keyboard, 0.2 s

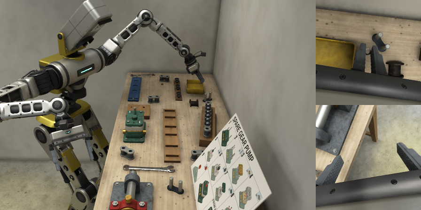R -277 693 866, 31 81 -50, -85 0 -53, 110. L 280 716 1684, 55 83 -8, -14 0 -99, 12. Base. Camera 826, 1 47 88, 100 -2 0

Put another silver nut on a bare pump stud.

L> a42 r27 s10 e5 x12
